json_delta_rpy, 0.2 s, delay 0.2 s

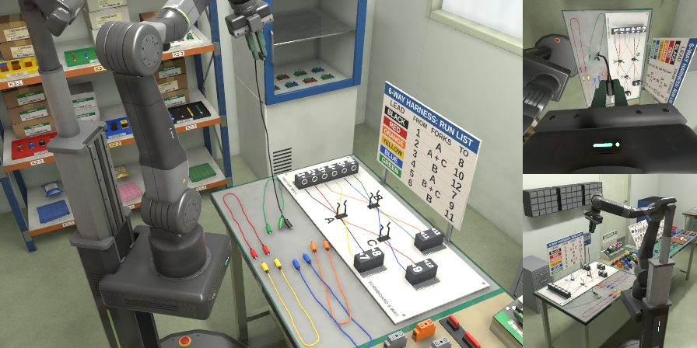R 230 326 574, 21 14 -97, 78 57 25, 13. Base. Camera 517 -916 1054, -19 80 -56, 98 21 -4

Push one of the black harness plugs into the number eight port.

{"arm": {"position": {"x": -1.5, "y": 1.1, "z": 11.7}, "rotation": {"roll": 0.5, "pitch": -0.3, "yaw": -0.4}, "grip": 0.00}}
